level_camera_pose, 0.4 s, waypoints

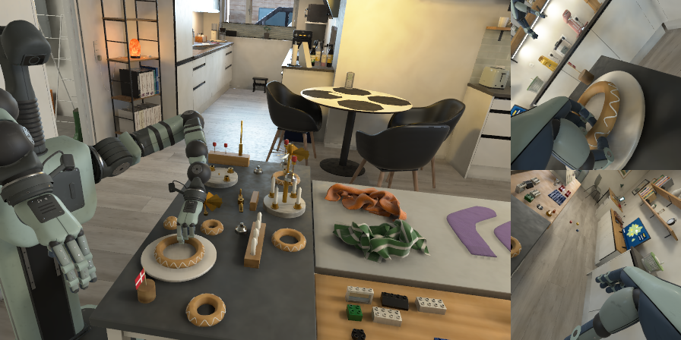R -265 371 427, 0 100 0, 83 0 -56, 81, tips 13 -10 103, 18 89 104, 3 90 105, -11 90 102. L -164 601 811, -1 99 -14, 11 14 98, 10, tips 14 -23 91, 14 -53 93, 5 -38 53, -9 -36 47. Base. Camera 616, 3 41 91, 100 -6 0
R434593357500600500583500444081t500500500i500500500m500500500r500500500 L459650453499599486511514598010t500500500i500500500m500500500r500500500 B500500500

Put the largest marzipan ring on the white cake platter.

L459651453499599486511514598000t501496498i501506496m500500501r500500501
